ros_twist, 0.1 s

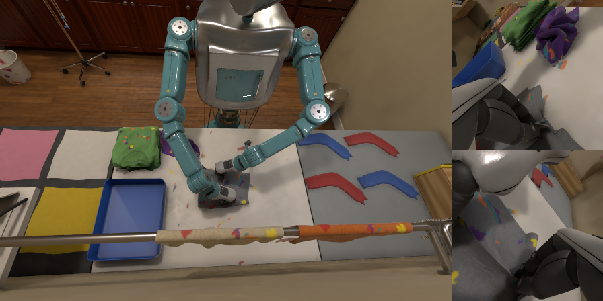R 621 -57 29, 17 -1 -99, 8 100 0, 0, tips 15 37 126, 22 50 126, 3 51 126. L 490 -63 29, 0 0 -100, -10 99 0, 0, tips 15 -43 125, 18 -56 125, 5 -50 126. Base. Camera 812 -132 905, -45 9 -89, 2 100 9

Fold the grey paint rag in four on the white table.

right_twist: {linear: {x: 0.008, y: -0.002, z: -0.032}, angular: {x: 0.00, y: 0.00, z: 0.00}}
right_gripper: {position: 0.000}
right_thumb: {thumb_x: 0.000, thumb_y: 0.000, thumb_z: 0.000}
right_index: {index_x: 0.000, index_y: 0.000, index_z: 0.000}
right_middle: {middle_x: 0.000, middle_y: 0.000, middle_z: 0.000}
left_twist: {linear: {x: 0.001, y: 0.000, z: -0.038}, angular: {x: 0.00, y: 0.00, z: 0.00}}
left_gripper: {position: 0.000}
left_thumb: {thumb_x: 0.000, thumb_y: 0.000, thumb_z: 0.000}
left_index: {index_x: 0.000, index_y: 0.000, index_z: 0.000}
left_middle: {middle_x: 0.000, middle_y: 0.000, middle_z: 0.000}
cmd_vel: {linear: {x: 0.000, y: 0.000}, angular: {z: 0.00}}
